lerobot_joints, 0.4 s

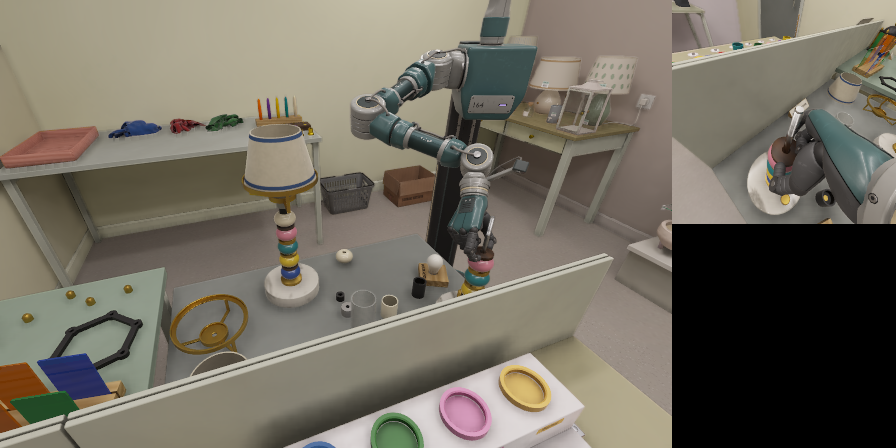R joints 71 41 -90 99 29 -67 122, 640 -105 211, 29 36 -89, 77 -64 -1, 25, tips 17 20 107, 16 75 108, 6 45 63, -10 42 56, -22 42 51. Torso joints 749. Base. Camera 1259 -374 659, -85 -9 -52, -9 100 -1
{"j1.pos": 70.7, "j2.pos": 41.4, "j3.pos": -89.9, "j4.pos": 98.9, "j5.pos": 28.9, "j6.pos": -66.9, "j7.pos": 121.9, "grip.pos": 26, "thumb_x.pos": 16.5, "thumb_y.pos": 19.6, "thumb_z.pos": 106.8, "index_x.pos": 16.3, "index_y.pos": 74.5, "index_z.pos": 107.6, "middle_x.pos": 6.3, "middle_y.pos": 44.8, "middle_z.pos": 62.7, "ring_x.pos": -10.5, "ring_y.pos": 42.1, "ring_z.pos": 56.1, "little_x.pos": -22.0, "little_y.pos": 41.8, "little_z.pos": 50.8, "t1.pos": 749.1, "forward.pos": 0.0, "left.pos": 0.0, "turn_left.pos": 0.0}

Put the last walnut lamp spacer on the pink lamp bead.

{"j1.pos": 70.8, "j2.pos": 41.3, "j3.pos": -89.9, "j4.pos": 98.8, "j5.pos": 29.0, "j6.pos": -66.9, "j7.pos": 121.9, "grip.pos": 38, "thumb_x.pos": 15.4, "thumb_y.pos": 7.2, "thumb_z.pos": 123.6, "index_x.pos": 13.6, "index_y.pos": 97.5, "index_z.pos": 123.4, "middle_x.pos": 6.3, "middle_y.pos": 43.3, "middle_z.pos": 69.4, "ring_x.pos": -10.4, "ring_y.pos": 41.9, "ring_z.pos": 58.6, "little_x.pos": -21.5, "little_y.pos": 40.8, "little_z.pos": 53.3, "t1.pos": 749.0, "forward.pos": -0.1, "left.pos": 0.0, "turn_left.pos": 0.0}
